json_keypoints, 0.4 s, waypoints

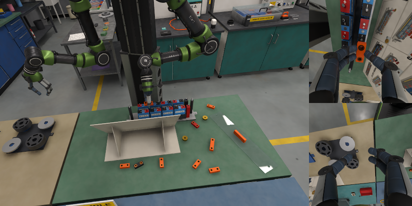R 339 -439 265, 0 0 -100, -31 95 0, 38, tips 0 -28 146, 12 26 147, -12 26 146. L 195 150 178, -2 -6 -100, 90 44 -4, 15, tips 0 16 145, 12 -15 146, -12 -16 146. Base. Camera 869 449 859, -68 -26 -69, -30 95 -7
{"right": {"points": [339.1, -439.3, 384.8, 348.4, -466.5, 264.8, 330.4, -411.8, 264.9], "thumb": [0.0, -28.3, 145.9], "index": [11.5, 26.4, 146.6], "middle": [-11.5, 26.5, 146.5]}, "left": {"points": [197.2, 157.1, 297.5, 210.7, 157.1, 177.0, 179.5, 142.0, 178.5], "thumb": [0.0, 16.4, 144.9], "index": [11.5, -15.1, 146.2], "middle": [-11.5, -15.7, 145.9]}, "base": [0.0, 0.0, 0.000]}

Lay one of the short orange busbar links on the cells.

{"right": {"points": [339.1, -439.3, 384.8, 348.3, -466.3, 264.8, 330.4, -411.9, 264.9], "thumb": [0.0, -28.2, 145.9], "index": [11.5, 26.5, 146.5], "middle": [-11.5, 26.6, 146.4]}, "left": {"points": [202.8, 153.1, 264.8, 202.7, 152.4, 144.3, 184.2, 144.9, 146.1], "thumb": [0.0, 2.1, 139.6], "index": [11.5, -2.6, 141.4], "middle": [-11.5, -4.1, 141.2]}, "base": [0.1, -0.1, 0.000]}
